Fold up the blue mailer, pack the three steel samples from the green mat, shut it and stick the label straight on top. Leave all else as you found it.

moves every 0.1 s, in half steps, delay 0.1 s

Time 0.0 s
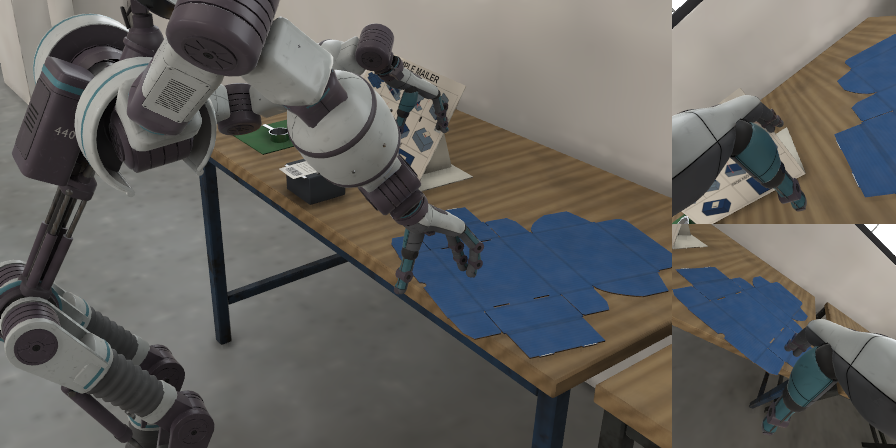C528 R540694574500600500588500548119t521486652i530630654m506630655e463558502 L546687729500600500412500452119t522514652i530370654m506370654e431683764

hold
R500494500 L500494500
R500482500e493494490 L500482500e504502483
R500468500e491488480 L501464502e505496472
R502454499501500497500e490476478 L500450500501500497500e504484468
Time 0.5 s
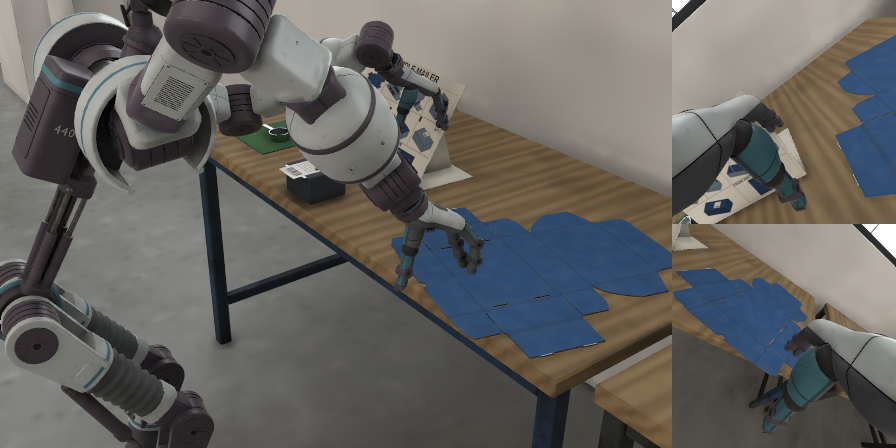C528 R540692574500600501588500548119t521486652i530630654m506630655e462557501 L546685730500600500412499452119t522514652i530370654m506370654e431683763

R502446499e489464485 L499442498e503472472
R500442500e489458490 L499438498e506464473
R499448503e493464488 L501446502e501460478
R501454502e495470483 L501454502e496460480
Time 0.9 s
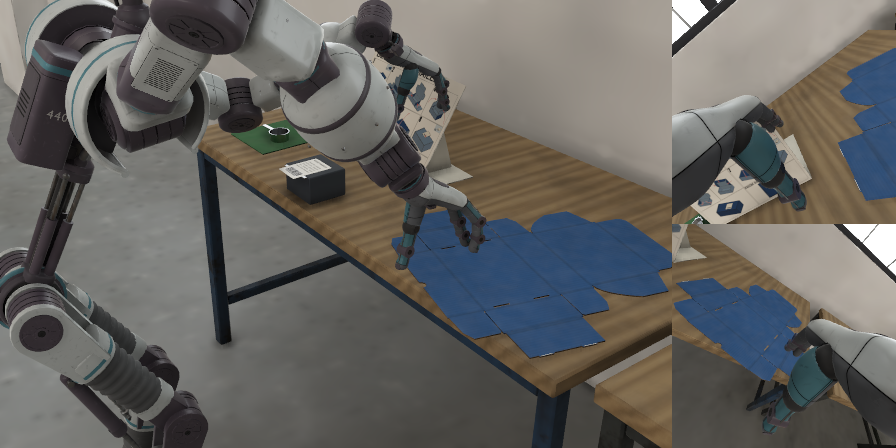C528 R540680573501600501588498548119t521486652i530630654m506630655e460550498 L546671729501600500412501452119t522514652i530370654m506370654e432678757

R500454500500500500500e495470483 L500452500502500499500e496458480
R500452500e492470482 L499450498e494456481
R499454498502500499500e494474481 L499452498e493456479
R499460498e497480477 L500460500e490456478
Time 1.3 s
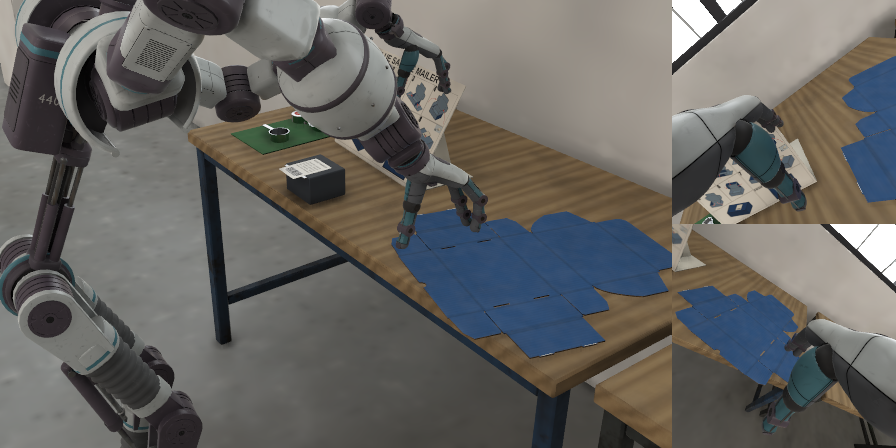C528 R540670574502600501588498548119t521486652i530630654m506630655e458544494 L547661729501600501412502453119t522514652i530370654m506370654e432668753

R500458500e496482476 L500458500e490454476
R500460500e495486474 L500460500e487456475
R500462500e496494471 L500466500e485460471
R499472498498500501500e499510468 L499480498e481464467
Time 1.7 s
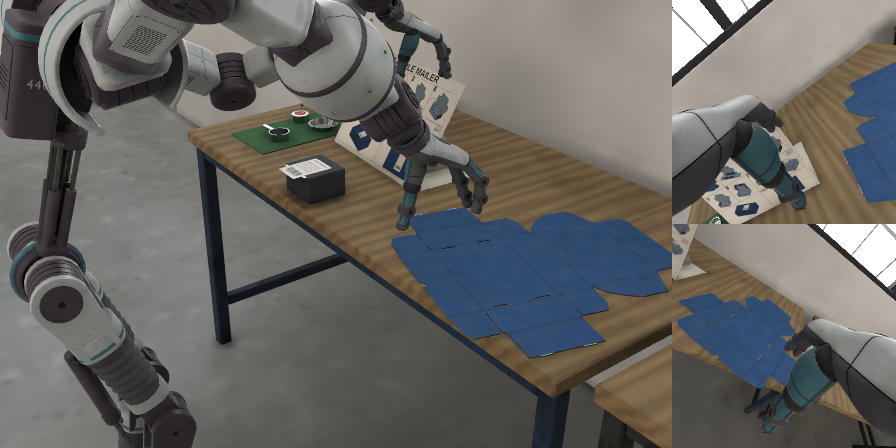C528 R540661574502600502588498548119t521486652i530630654m506630655e457540490 L547652730501600501412502452119t522514652i530370654m506370654e430659748

R498486501e502526464 L499496498499500503500e480474465
R497504499497500503500e504532474 L500512500e489496470
Re504522489 L500520500499500503500
R501506502
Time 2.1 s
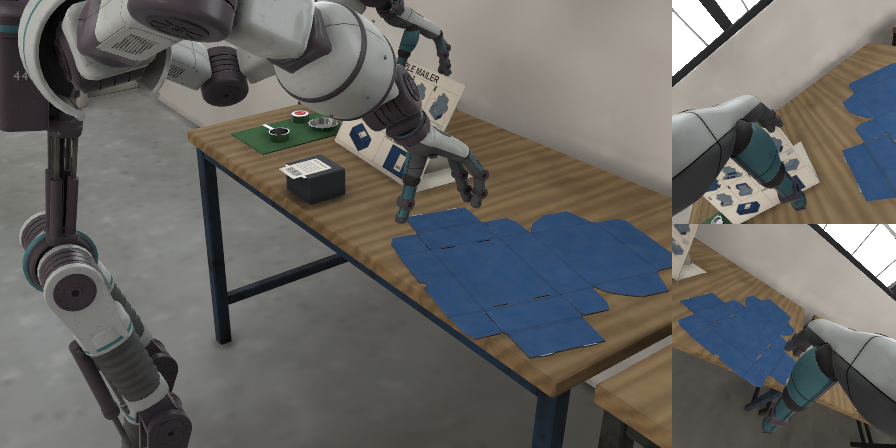C528 R539660573500600500588500548119t521486652i530630654m506630655e457544483 L546652729500600500412500453119t522514652i530370654m506370654e426653741

hold
hold
hold
B501498499
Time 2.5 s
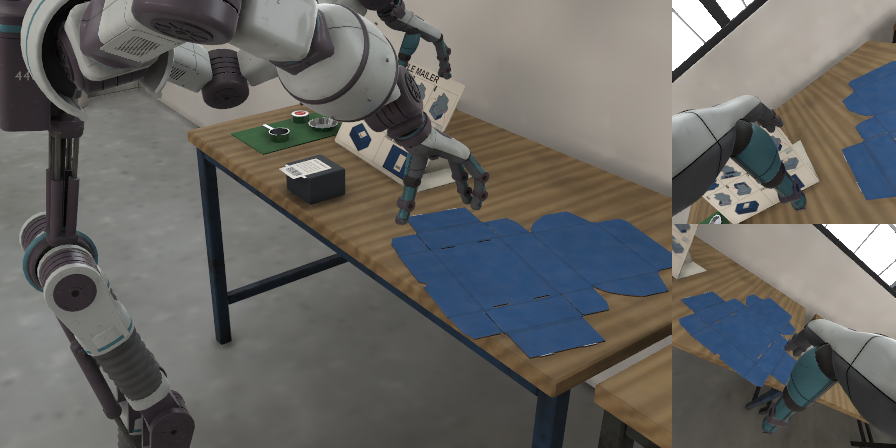C528 R540659574500600500588500548119t521486652i530630654m506630655e458545483 L546653730499600500412499453119t522514652i530370654m506370654e426655740

B503493497
B505487494
B507482491
B509477489
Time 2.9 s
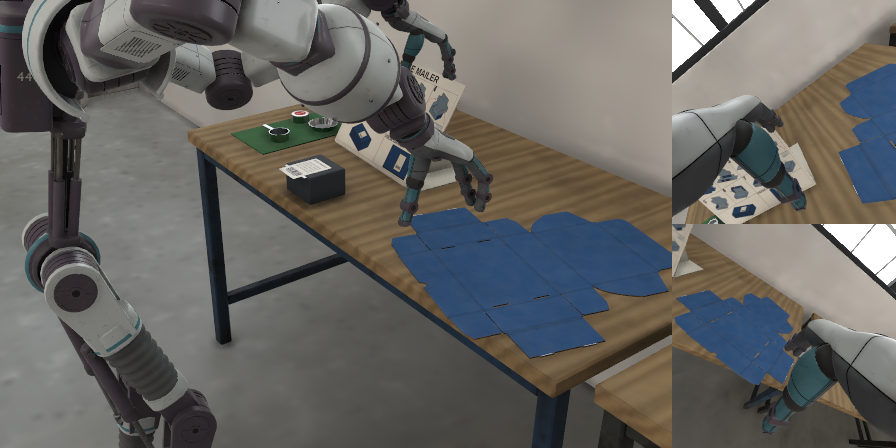C528 R542659570500600500588500547119t521486652i530630654m506630655e459545480 L550652726500600500411500454119t522514652i530370654m506370654e430655738

B511473487
B512469486
B513467484
B514464483
